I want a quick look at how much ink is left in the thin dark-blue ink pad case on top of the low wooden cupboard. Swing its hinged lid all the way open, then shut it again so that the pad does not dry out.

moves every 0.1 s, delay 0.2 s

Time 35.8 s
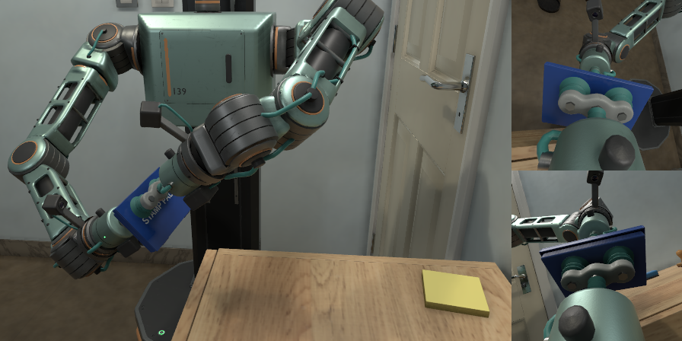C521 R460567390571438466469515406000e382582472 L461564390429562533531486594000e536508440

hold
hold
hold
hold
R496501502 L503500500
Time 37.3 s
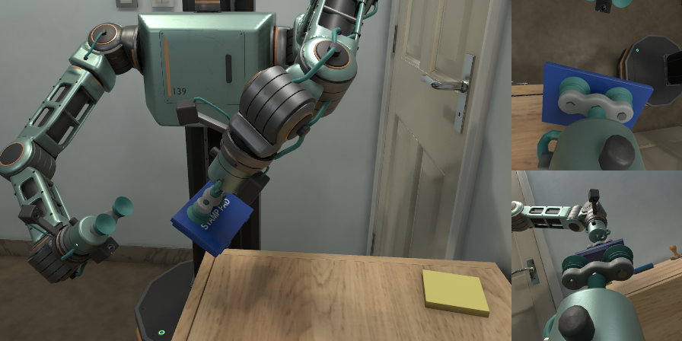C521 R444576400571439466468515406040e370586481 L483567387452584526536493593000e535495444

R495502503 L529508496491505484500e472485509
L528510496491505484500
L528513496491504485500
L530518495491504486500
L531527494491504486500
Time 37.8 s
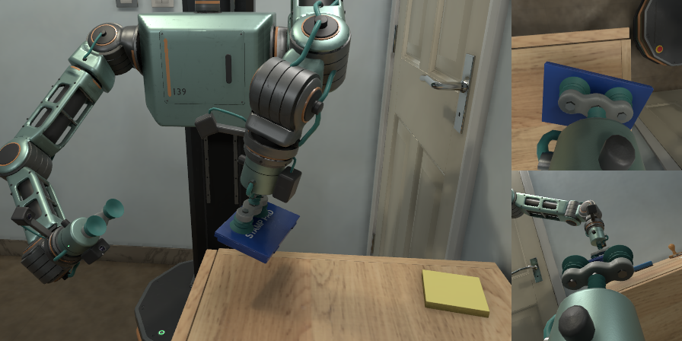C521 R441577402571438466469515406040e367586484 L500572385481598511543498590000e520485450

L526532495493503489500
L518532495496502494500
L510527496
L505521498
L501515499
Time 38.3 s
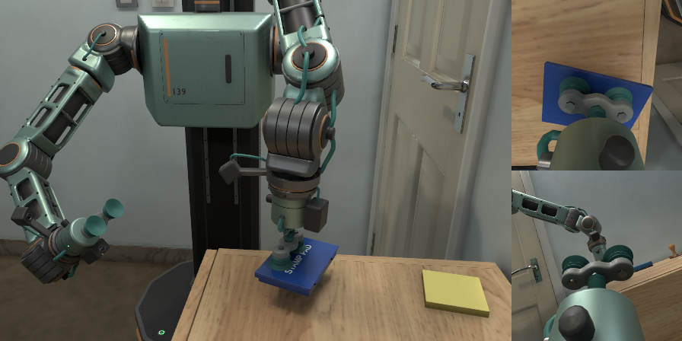C521 R441577402571438466469515406040e367586484 L511586383497600502547500588000e513491448

L500511500
L499507500
hold
hold
hold
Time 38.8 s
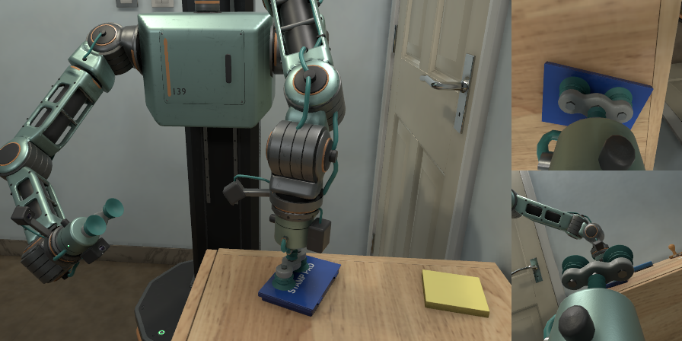C521 R441577402571438466469515406040e367586484 L512591382497600501547501588000e513494446

hold
hold
hold
R500501498
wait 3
L500503500501500500530
hold
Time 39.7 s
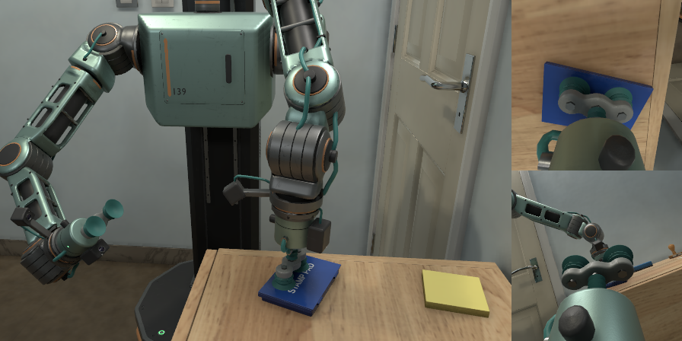C521 R441577402571438466469515406040e367587483 L512591382497600501547501588000e513494446

hold
hold
R500500500
L500501501
L500499501
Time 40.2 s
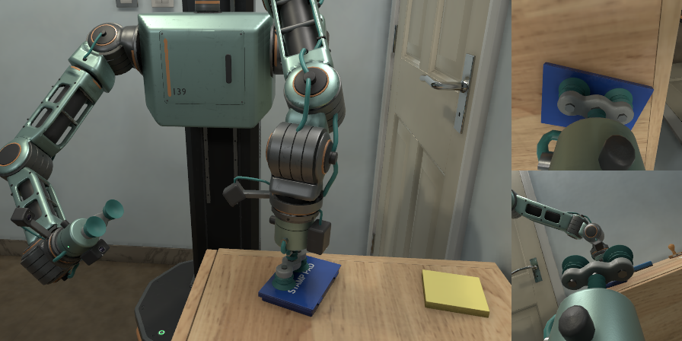C521 R441577402571438466469515406040e367587483 L512591382497600502547500588040e513494446

L500494501
L500484505
L501471511
L501463516
L502462521
L502466519
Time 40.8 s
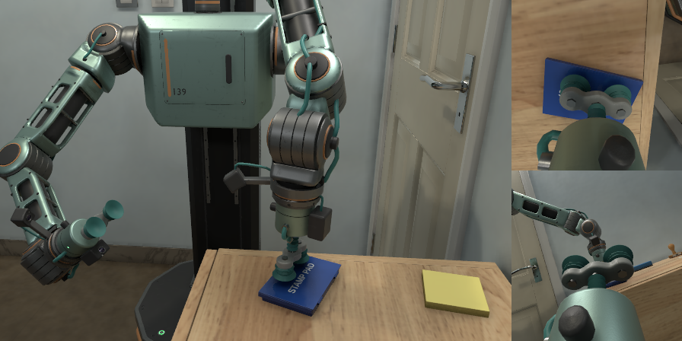C521 R441577402571438466469515406040e367587483 L512585384496600502547500588040e513488449

L502474513e495480515
L501483507
hold
hold
hold
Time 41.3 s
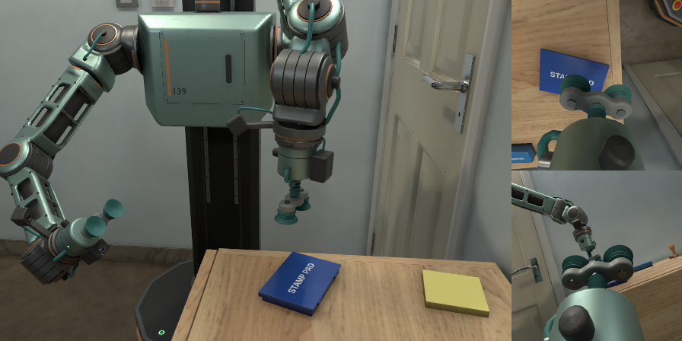C521 R441577402571438466469515406040e367586484 L513569392496600502547500588040e511475458

L500500500
hold
hold
hold
hold
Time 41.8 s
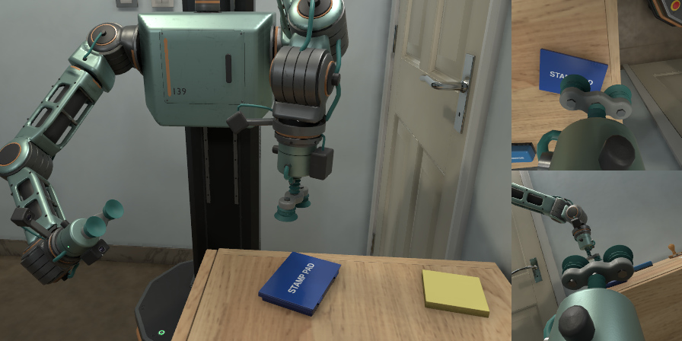C521 R441577402571438466469515406040e367586484 L513569392496600502547500588040e511475458

hold
hold
hold
hold
hold
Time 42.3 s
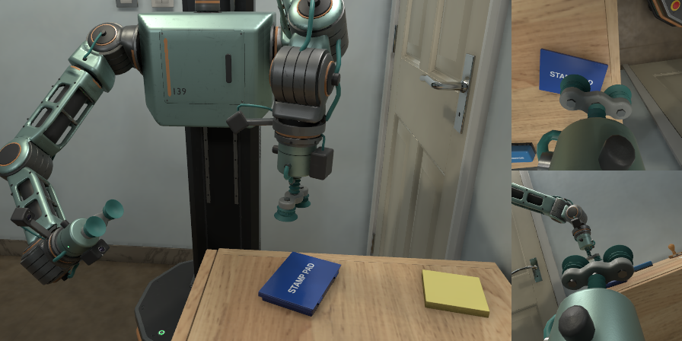C521 R441577402571438466469515406040e367586484 L513569392496600502547500588040e511475458

done
